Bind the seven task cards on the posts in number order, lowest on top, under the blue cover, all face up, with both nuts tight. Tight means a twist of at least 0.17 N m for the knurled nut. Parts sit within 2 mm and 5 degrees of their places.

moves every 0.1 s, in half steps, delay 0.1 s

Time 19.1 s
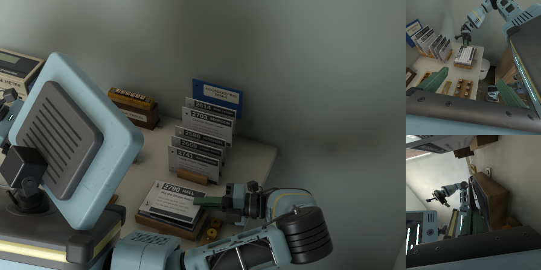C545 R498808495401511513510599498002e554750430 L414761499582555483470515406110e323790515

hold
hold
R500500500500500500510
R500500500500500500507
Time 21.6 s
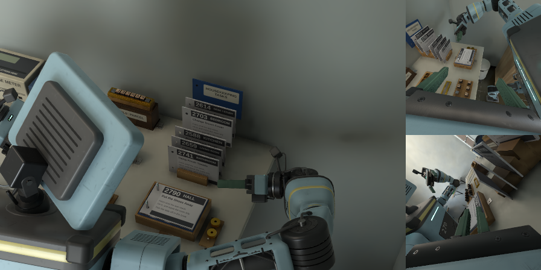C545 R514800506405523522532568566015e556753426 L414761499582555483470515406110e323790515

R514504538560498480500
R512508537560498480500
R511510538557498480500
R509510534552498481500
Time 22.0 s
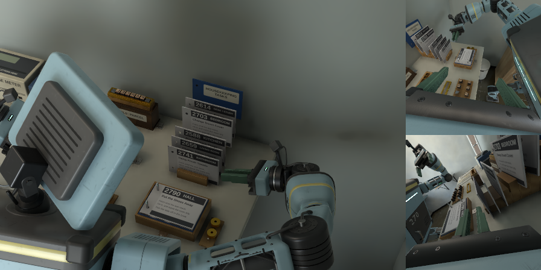C545 R517802515409526531537527589015e556755428 L414761499582555483470515406110e323790515

R507508528544498485500
R504506515526498492500
R501502506
hold
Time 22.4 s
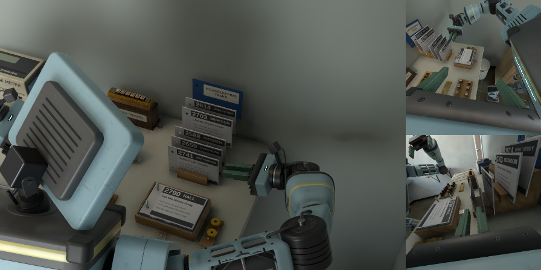C545 R519803519410526536537499593015e556758430 L414761499582555483470515406110e323790515

hold
R476508509
R456516519
R456514519
R468508513
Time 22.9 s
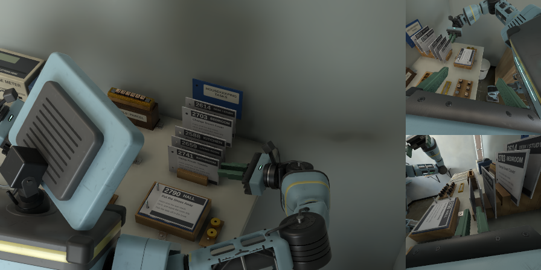C545 R513805522410526536537499593015e555757434 L414761499582555483470515406110e323790515

R484506505
hold
R500500500
R500500500499500502486
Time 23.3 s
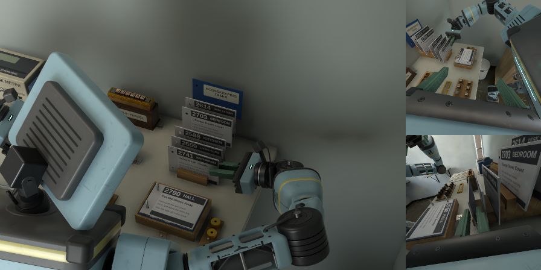C545 R510806523410526536537499593015e555757435 L414761499582555483470515406110e323790515

hold
hold
hold
hold
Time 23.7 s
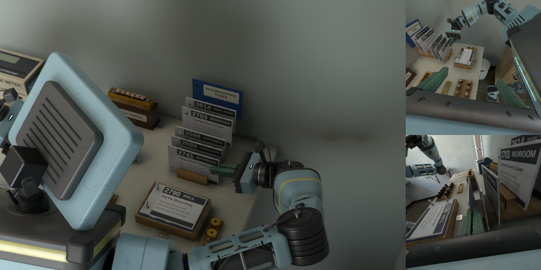C545 R510806523410525536537500593002e555758435 L414761499582555483470515406110e323790515

hold
R498472499498500499500
R500446497496500499500
R495434486482500504500
R489436474465500514500
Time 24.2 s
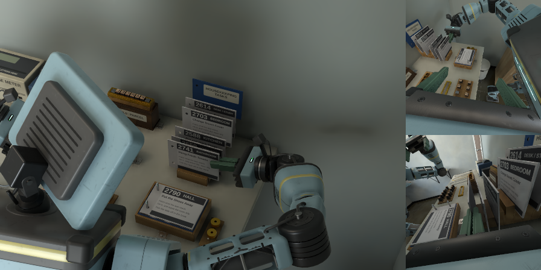C545 R510799523411527536538502592002e555755433 L414761499582555483470514406110e323790515

R485452466451500518500
R485474464443500520500e494474491
R484488461439502522500e494476495
R484496461439502522500
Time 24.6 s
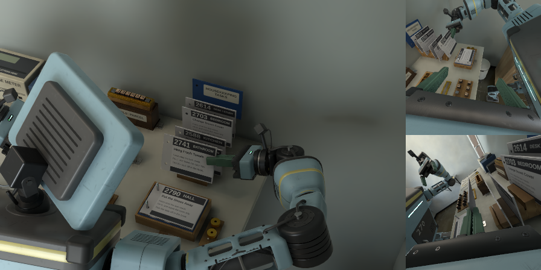C545 R506790516407526526535542584002e554749429 L414761499582555483470514406110e323790515

R486502459440502520500
R484510458440502520500
R483516460440502520500
R484522461440504520500
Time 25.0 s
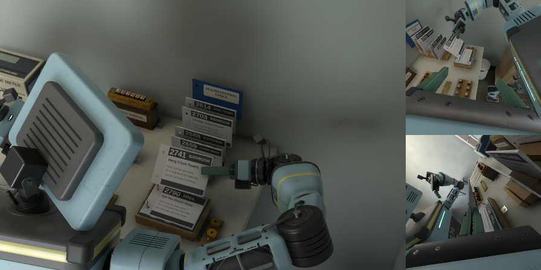C545 R503791507404521518527579554002e553746427 L414761499582555483470515406110e323790515

R483528460438504519500
R484532458441504518500e499496502
R486532465448504516500e498496506
R489530472458504513500e500502507
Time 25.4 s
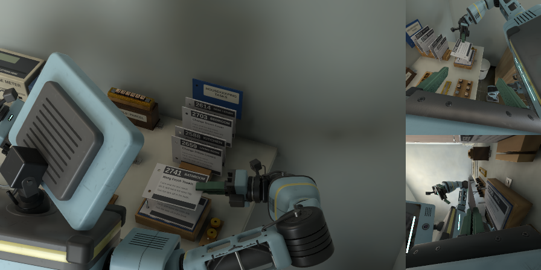C545 R499797498402513514515598513002e553746427 L414761499582555483470515406110e323790515

R493520482474502508500
hold
hold
hold
R500504500
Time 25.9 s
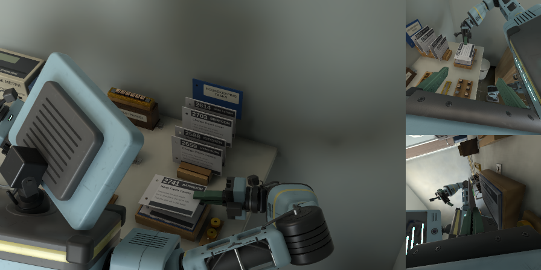C545 R498801495401511513510599497002e553746427 L414761499582555483470515406110e323790515

R498508499
R498512499
R500516500
R500528500
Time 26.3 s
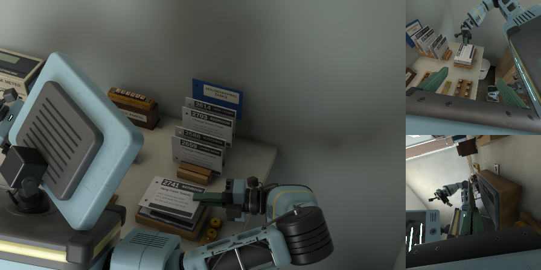C545 R498803495401511513510599497002e554748428 L414761499582555483470515406110e323790515

R500534500
R500526500
hold
hold
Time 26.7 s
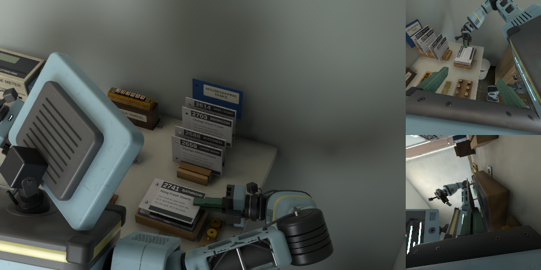C545 R498807494401507513507600498002e554751430 L414761499582555483470515406110e323790515

hold
R500508500498500493510
R500508500498500493506
hold
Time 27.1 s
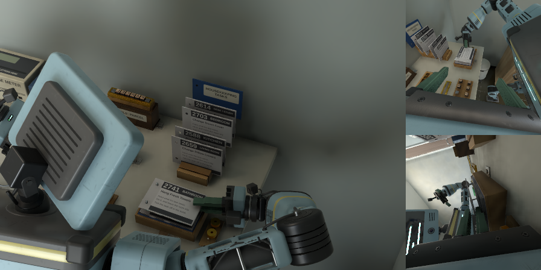C545 R498808494401509513508600498010e554751430 L414761499582555483470514406110e323790515

hold
R510498500
R527496498
R541494496
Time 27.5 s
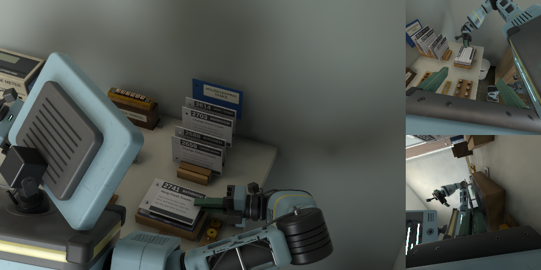C545 R499808494401510513510599497007e554751430 L414761499582555483470515406110e323790515

R549492494e500494490 L500500500
R539492494
R518494496
hold
